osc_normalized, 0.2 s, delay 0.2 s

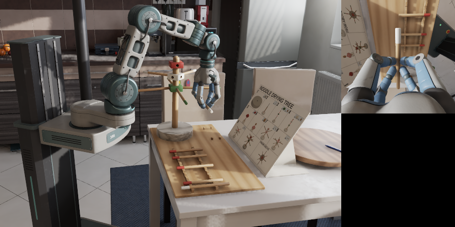R 460 253 989, 1 0 -100, -97 23 -1, 17, tips 0 -18 157, 18 0 157, 0 18 157, -18 0 157. Base. Camera 816 -1087 1439, -34 88 -34, 93 36 1

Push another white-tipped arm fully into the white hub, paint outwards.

[-0.085, 0.210, 0.162, 0.007, 0.005, 0.407, 0.97, 0.000, 0.000, 0.000, 0.000, 0.000, 0.000, 0.000, 0.000, 0.000, 0.000, 0.000, 0.000, 0.000, 0.000, 0.000]
